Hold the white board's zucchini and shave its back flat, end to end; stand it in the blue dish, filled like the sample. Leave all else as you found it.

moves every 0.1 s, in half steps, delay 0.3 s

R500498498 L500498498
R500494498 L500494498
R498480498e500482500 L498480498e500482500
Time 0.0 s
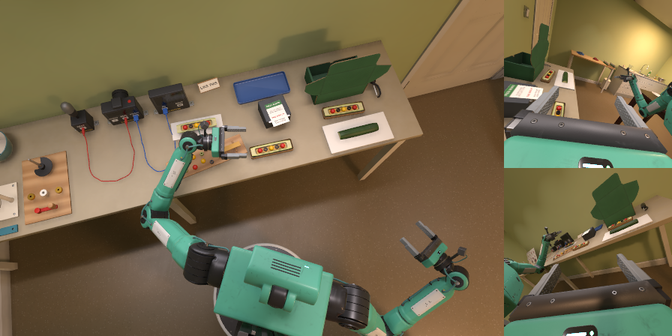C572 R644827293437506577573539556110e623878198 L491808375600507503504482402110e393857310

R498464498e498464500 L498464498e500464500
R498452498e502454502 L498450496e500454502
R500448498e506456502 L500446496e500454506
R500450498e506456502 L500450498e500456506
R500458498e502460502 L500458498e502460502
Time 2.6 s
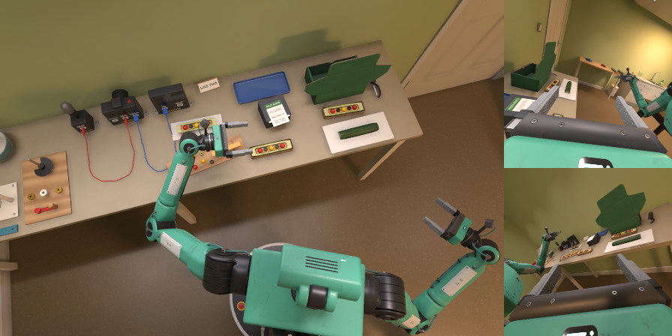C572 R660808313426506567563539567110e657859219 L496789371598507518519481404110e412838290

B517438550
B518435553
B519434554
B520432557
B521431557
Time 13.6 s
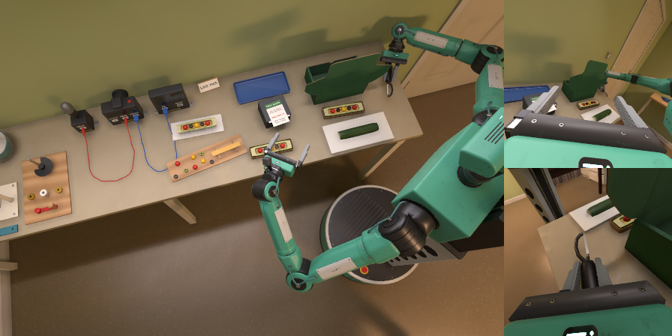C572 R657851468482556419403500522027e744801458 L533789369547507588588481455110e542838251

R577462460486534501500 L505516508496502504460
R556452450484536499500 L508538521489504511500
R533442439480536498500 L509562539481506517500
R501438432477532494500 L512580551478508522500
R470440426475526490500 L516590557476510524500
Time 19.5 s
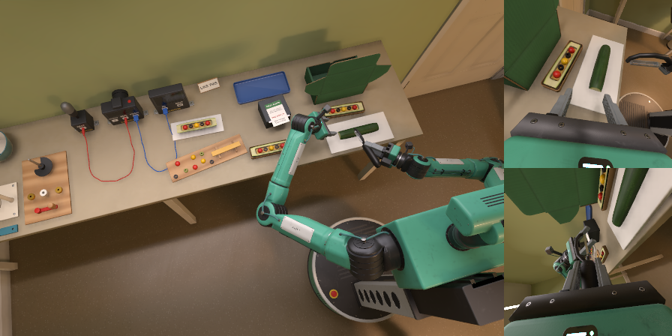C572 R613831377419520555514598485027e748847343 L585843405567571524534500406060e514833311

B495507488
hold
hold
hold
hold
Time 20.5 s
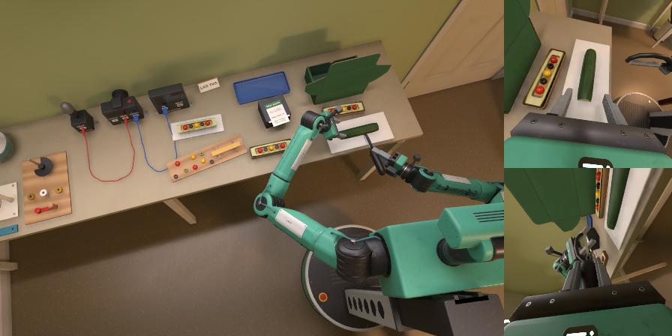C572 R618831373425520563512598484027e748847329 L593843403569571518525500403060e513833316

R491516517 L522518504
R484528529 L531530506
R481538540 L531540506
R477544544 L525546506
R475546546 L516548503
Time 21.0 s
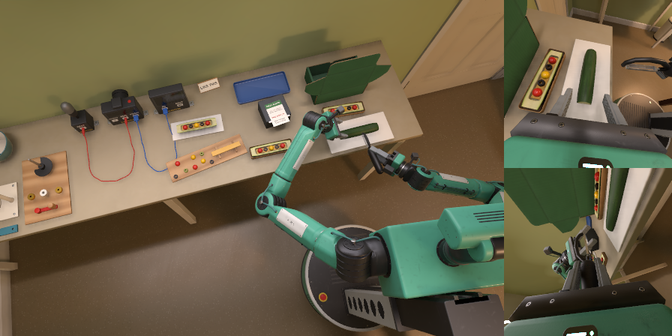C572 R616835377425520563512598484027e746848329 L597847404569571517525500403060e516835317

R477546544 L504544500500498500490
R479540540 L500536498
R483534533500498500500 L500528498
R490522521 L502516498
R497510510
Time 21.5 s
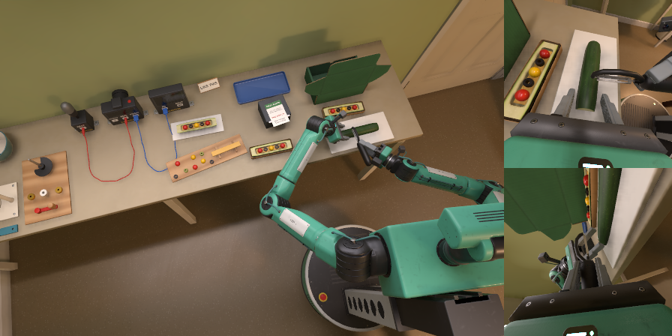C572 R610848389425519563512598484027e740851330 L600859405569571518525499403050e519840315

L502502498
hold
hold
L502502498500500502496
hold
L502502496500500500496
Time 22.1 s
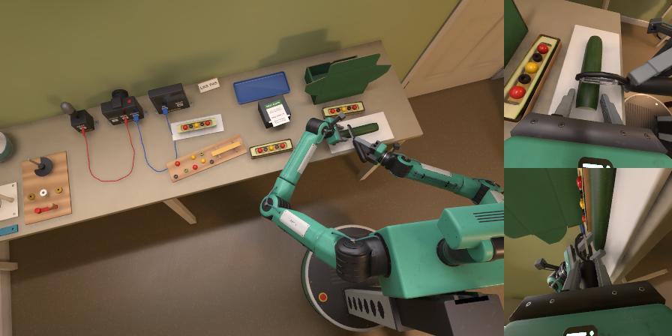C572 R608851393424520562512598484027e738851331 L600861405569570518526500403050e519840315

hold
L502502498500500500496
hold
L502502498498500500496
L500502498498500502506
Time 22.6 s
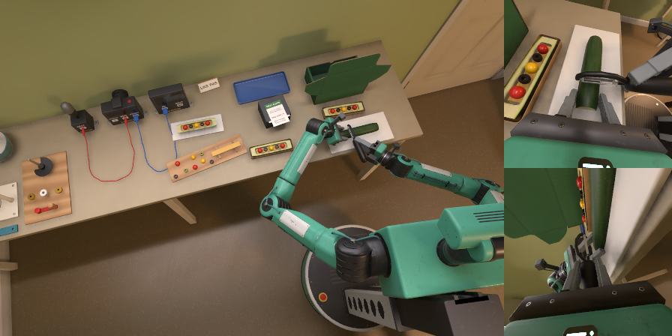C572 R608851393424520562512598484027e738851331 L600861405569570519526500403042e519840314

hold
L502502498500500500506
hold
hold
R500502500
R500506500 L502502498500500500506
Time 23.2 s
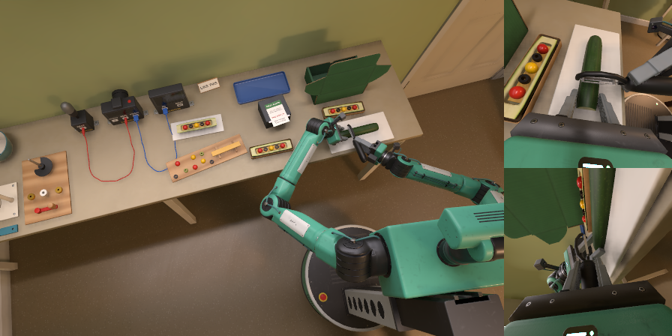C572 R608851393424520562512598484027e738851331 L600861405568571518526500403041e519840314

R500512498
R502516496
R502520498
R500518500
R500514498
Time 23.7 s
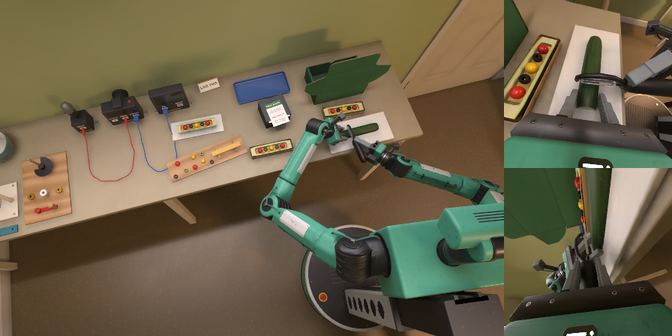C572 R608854393424520562512598484027e738853330 L600861405569570518526500403040e519840314

R500514498
hold
hold
hold
R508508499
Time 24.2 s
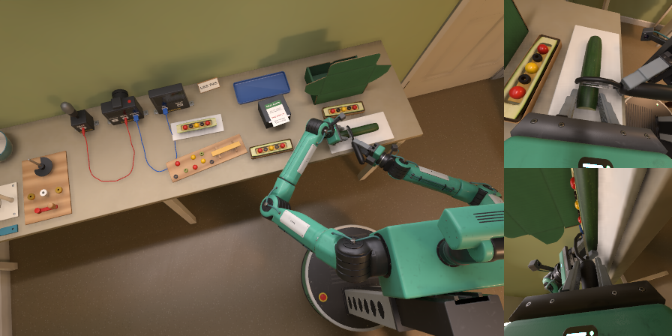C572 R608856393424517562511598487028e737855327 L600861405569570519526501403040e519840314

R514508503
R527508506 L500502498498500502500
R539506509
R545506511
R545508511496504496500
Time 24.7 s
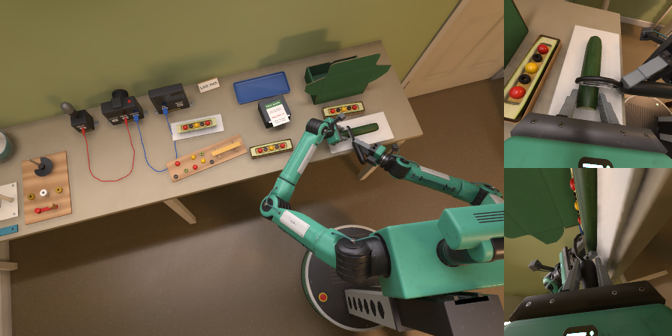C572 R610856393423517561511598486028e739854327 L600862405569570519526500403040e519840315

R545508511
R547508510
R547508510
R547508510
R547508510
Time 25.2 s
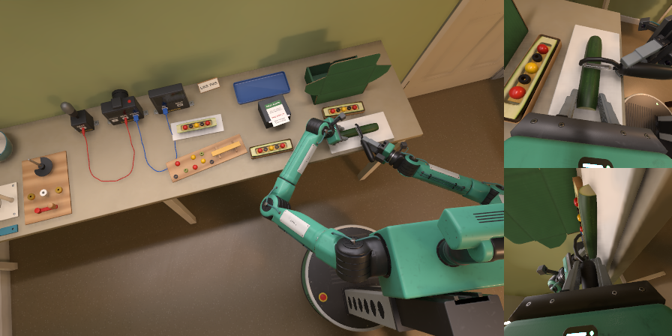C572 R620856396423517562511598487028e748849325 L600862405568571518526500403040e519840315

R545508511
R545508511
R547508510
R547508512
R547508512
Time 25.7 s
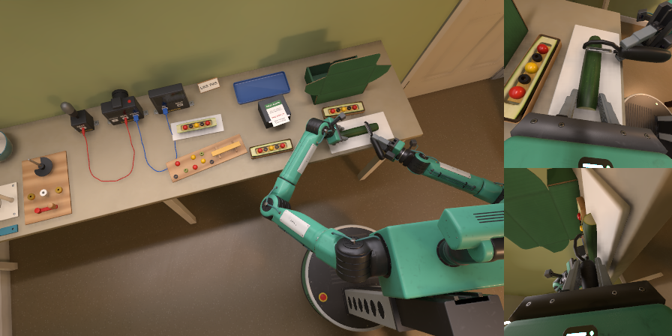C572 R631856399423517562511599487028e757845323 L600862405568571518526500403040e519840315

R545508511
R543506509
R532494498
R521478486
R510466477
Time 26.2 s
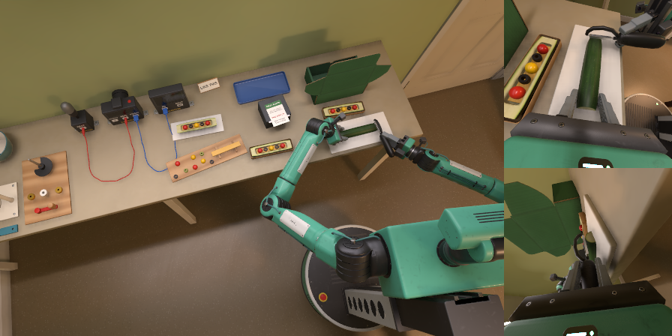C572 R642857401424518562511598486028e764839320 L600862405568571518526500403040e519840315

R500466476
R499478484
hold
R500498498
hold
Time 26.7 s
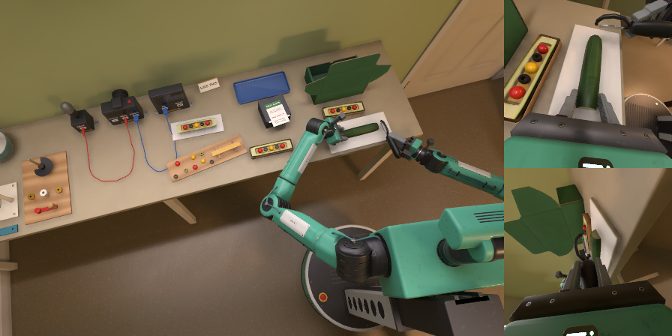C572 R645851397425520563512598484027e769834320 L600861405568571518526500403041e519840315

L502502498500500500506
hold
hold
R498498500
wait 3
R499498492 L500502498500500500512
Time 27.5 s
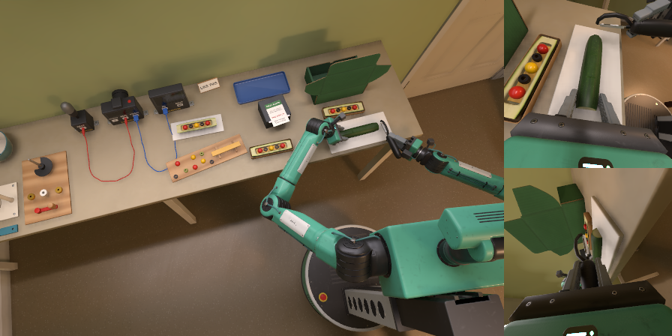C572 R645850397424520563512598484027e769835320 L600861405568571518526500403043e519840315

R496500480
R491500459
R483498437 L500500500
R474498426 L500496500
R464500427 L502492500500500502500
R447500440 L506486500498500504500
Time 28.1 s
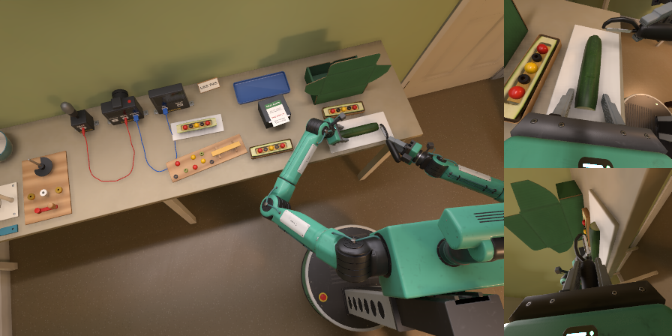C572 R643851389424520562512598484027e769837315 L600861405568571518526500403054e519840314

R430500455 L512484501497500510500
R421498468 L522490504495500518500
R416498474 L533498508494500527500
R414498477 L539502509491500533500
R416498480 L543502509491500537500
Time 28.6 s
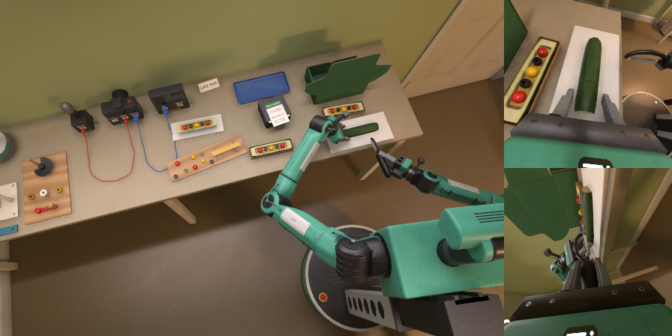C572 R627851375424519562512598484027e757850313 L603859406563576517526500403055e521838320

R427500494 L543502509491500537500
R441500513 L543502509491500537500e565470561
R459500535 L539502507492500533500e566474553
R472500554 L533504506494500527500
R477502562 L520508504495500518500
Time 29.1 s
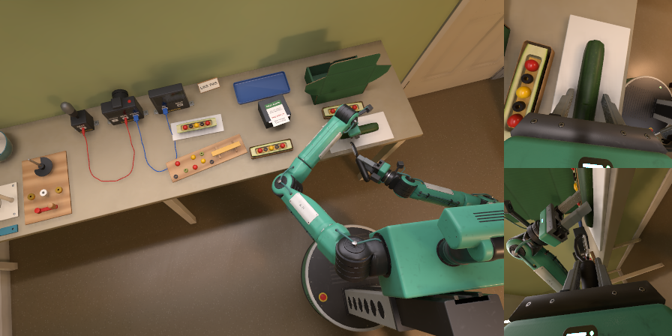C572 R606851373424519562512598485027e736860318 L615860409534594509526500403055e535829337

R479502562 L510508501497500510496
R484500547 L502506498
R490500531 L500504498
R495498512 L500502498502500500496
hold
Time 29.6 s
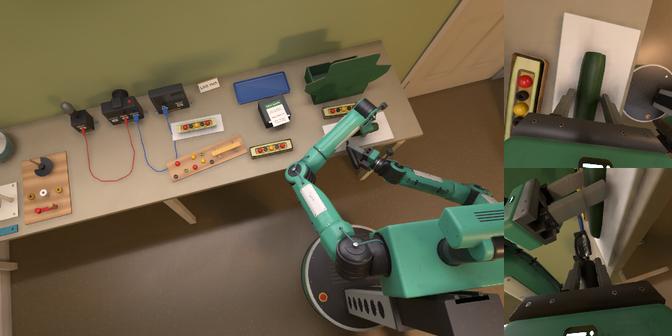C572 R599852388424520562512598484027e729857329 L620862411519598505526500403051e544826343

R500498498 L502500496500500498496
hold
L500500498500500500496
hold
L500500496498500500496
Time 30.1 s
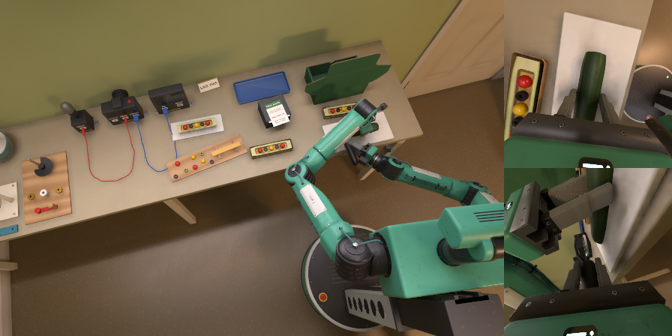C572 R599852390424520562512598484027e728856330 L620863411520598506526500403044e543826343

L500500496498500500506
hold
L502500498500500500506
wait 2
R500502498
R500506498 L500500498500500498506
R500510498
R502516498
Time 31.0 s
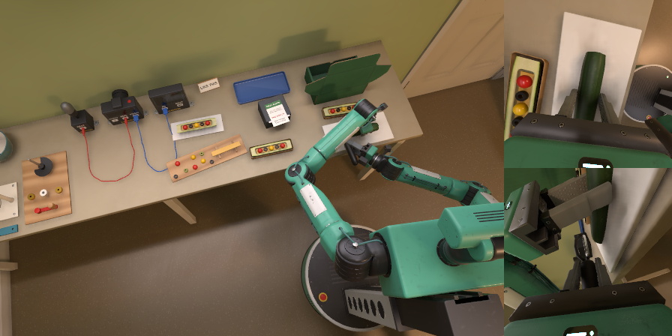C572 R599852390424520562513598484027e728856330 L620863411520598506526500403042e544826343

R502520498
R500520500
R500514500
R502510498
hold
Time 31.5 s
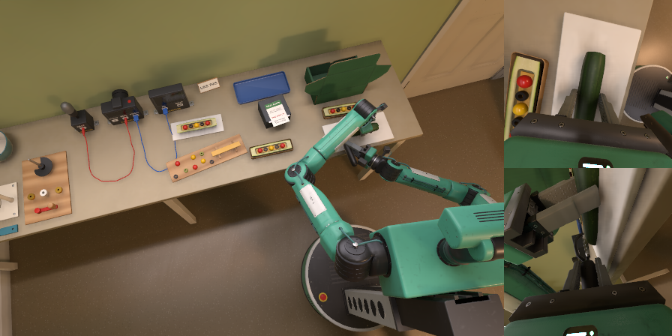C572 R598856390424518562512598486027e728858327 L620863411520598506526500403042e543826343

R502508498
hold
hold
hold
R506506500
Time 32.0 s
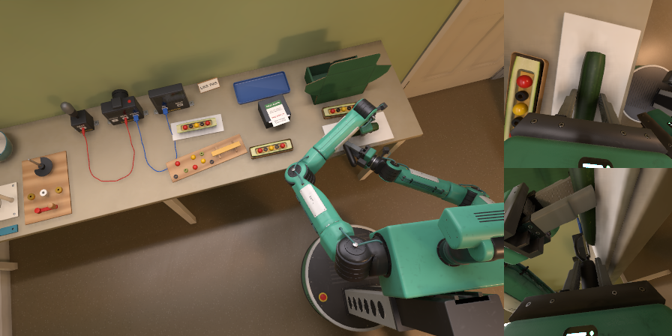C572 R598857390424517562511598487027e728859326 L620862411521598505526500403042e544826343

R512506501
R524506504
R537506509
R543508511
R543508511 L500500498500500502500
R541508511
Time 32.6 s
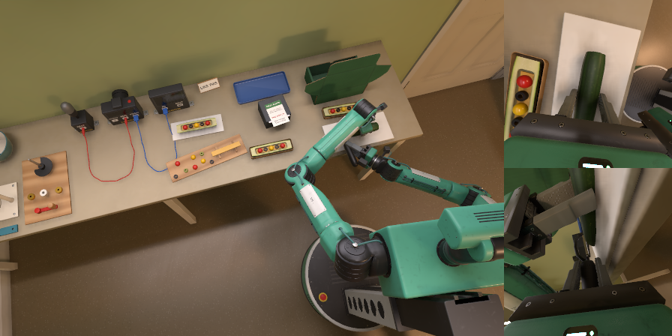C572 R601857391423517561511599487027e732857326 L620863411521598506526500403042e544826343

R541508509
R539506507
R530502502
R517486491
R508472477
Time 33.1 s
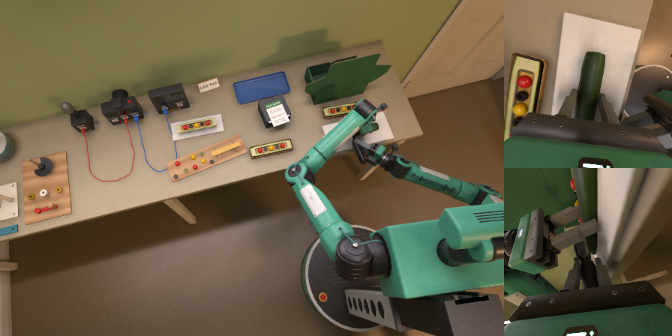C572 R611856394423517562511598487027e740854325 L620863411520598506526501403042e544826343

R509470455
R513480435
R520486416e527510458
R525490412
R528490426 L500498498
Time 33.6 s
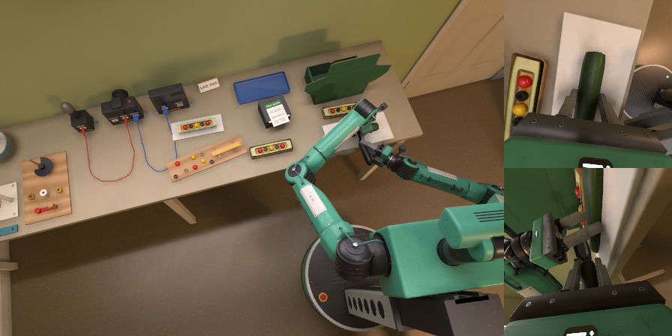C572 R615852387424520562513598484027e745853323 L620863411520598505526500403042e544826343

R536488447 L500494498
R550484476 L502482498
R564480501 L504468498502500496500
R577478510 L508456501503500490500
R583478512 L512446503505500484500
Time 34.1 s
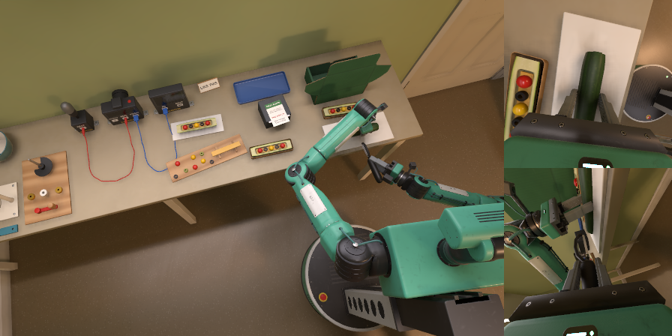C572 R624849368424520562512598484027e756851311 L620862410520598505526500403042e544825343

R583476512 L518444503506500475500
R581476512 L522448504508500471500
R575476510 L522458504508500467500
R565480509 L520466504509500467500
R543486507 L520468502509500467500
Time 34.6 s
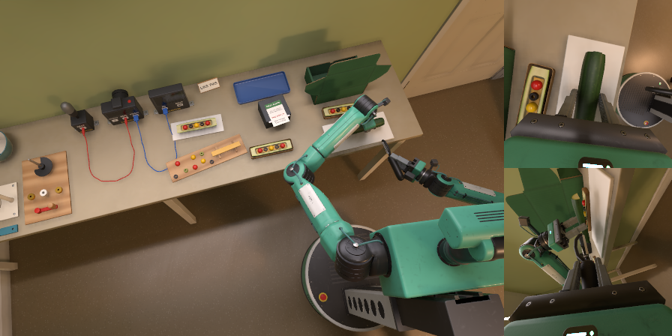C572 R646843372424520562512598484027e777833306 L624850411534593509526500403042e541825343

R522492502 L518468503509500465500
L514470503509500465500e502536476
R500498498 L512472501508500467500
L512472501508500467500
L512472501509500467500
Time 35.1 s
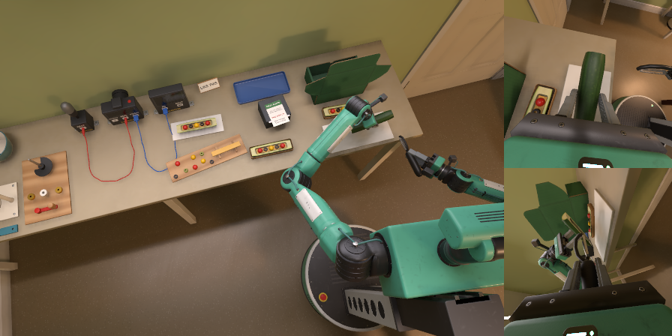C572 R659840374424520562512598484027e785822301 L630840413561577516526500403042e539832337

L510476501510500469500
L508480499508500471500
L512484501504500480500
L520490504503500488500
R500498498 L537494507502500494500
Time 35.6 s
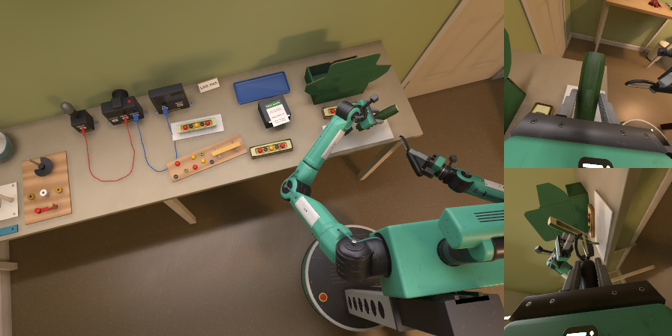C572 R659840374424519563512598484027e785823301 L633834414581554521525500403042e540841330

L551496510
L561498513
L563498513
L557496514
L547496510e545494517
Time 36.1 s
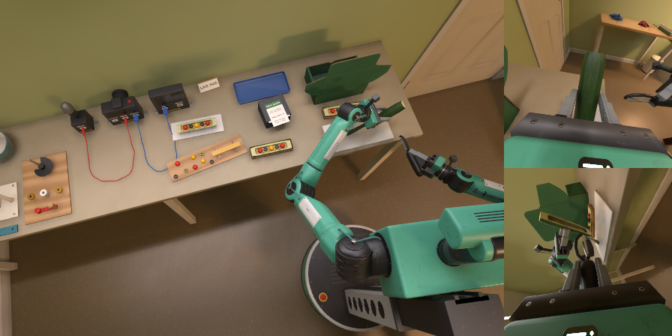C572 R659840374424519563512598484027e785823301 L643832416586547522525499403042e549841333

L533498506
L516498503
hold
L498496498
hold
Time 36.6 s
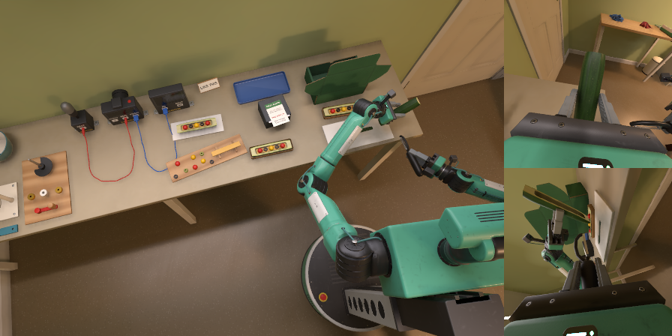C572 R659840374424519563512598484027e785822301 L656832420585547522525500403042e558840337

hold
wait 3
L496498498
hold
hold
L498498496
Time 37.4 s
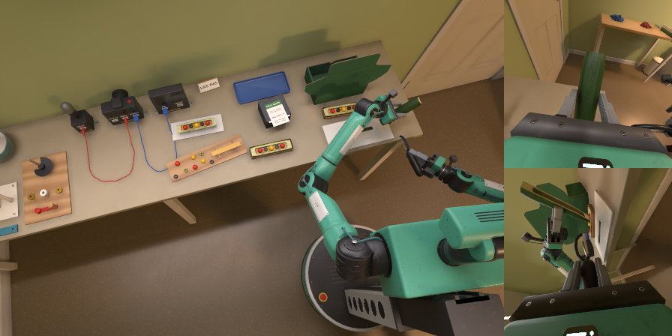C572 R659840374424519563512598484027e785822301 L656832420585547522525500403042e558840337

hold
R500498498502498498500
R504498498502496496500
R512500499505490492500
R524504500513480485500
R534506501518472479500 L499494490496498496500
R542506503522466476500 L500490478491494491500
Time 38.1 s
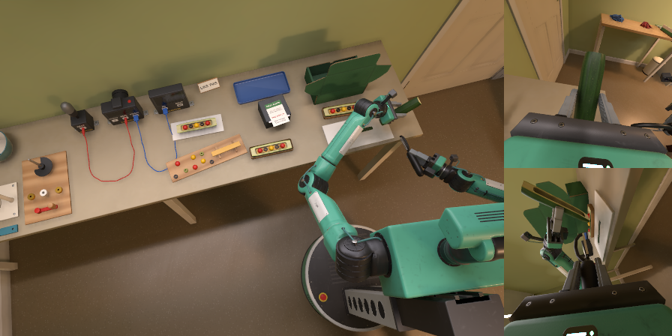C572 R661840374423521560516598487027e787818302 L656832420585547522525500403042e558840337

R546506502524462474500 L501484460485488483500
R548506502526462476500 L504478444474484474500
R552506502528462478500 L505472431467482468500
R552508502528462478500 L506472427465484467500
R552508502529460480500 L506472427465484467500
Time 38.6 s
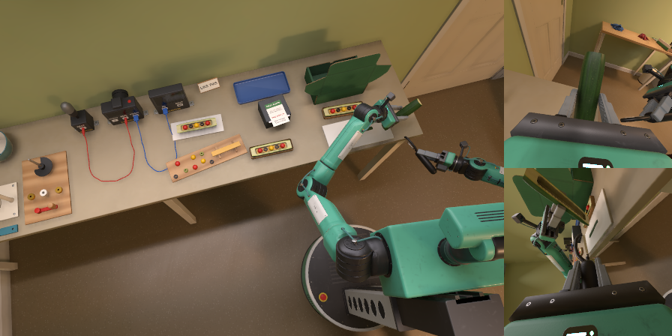C572 R673842376412528539536592516027e794795306 L657830412589539524533484407042e556846331

R550508502527460482500 L506472427465486465500e517554434
R552508504529460484500 L504472425463488465500e525554430
R552506504531460486500 L504472425463490465500
R552504504531460488500 L506472425463492465500
R550506504531460490500 L504472427463494463500
